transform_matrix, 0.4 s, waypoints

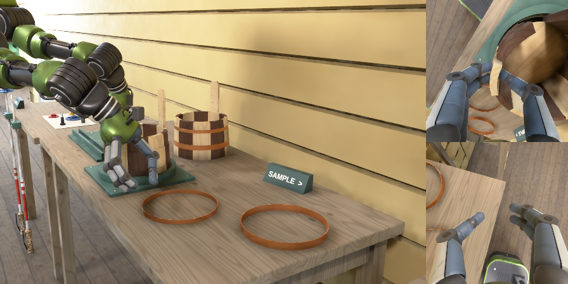R 289 -626 171, 10 -58 -81, -94 -31 10, 43, tips 0 -31 145, 12 30 147, -12 30 147. L 402 -205 140, -9 -8 -99, 82 56 -12, 5, tips 0 8 144, 12 -14 146, -12 -14 146. Base. Camera -29 -1391 481, 52 81 -27, 84 -54 0
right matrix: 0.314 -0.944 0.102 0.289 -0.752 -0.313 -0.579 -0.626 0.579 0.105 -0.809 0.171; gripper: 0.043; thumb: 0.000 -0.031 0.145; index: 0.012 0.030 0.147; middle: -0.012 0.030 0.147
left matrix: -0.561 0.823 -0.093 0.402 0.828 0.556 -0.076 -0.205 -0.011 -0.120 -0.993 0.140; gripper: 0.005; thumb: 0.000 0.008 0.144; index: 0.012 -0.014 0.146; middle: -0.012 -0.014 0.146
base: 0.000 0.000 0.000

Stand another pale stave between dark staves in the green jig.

right matrix: 0.314 -0.944 0.102 0.288 -0.752 -0.313 -0.580 -0.625 0.579 0.105 -0.808 0.172; index: 0.012 0.029 0.147; middle: -0.012 0.031 0.147
left matrix: -0.561 0.823 -0.093 0.402 0.828 0.556 -0.077 -0.205 -0.012 -0.120 -0.993 0.128; gripper: 0.000; thumb: 0.000 -0.018 0.128; index: 0.012 0.011 0.133; middle: -0.012 0.013 0.132
base: 0.000 0.001 0.000
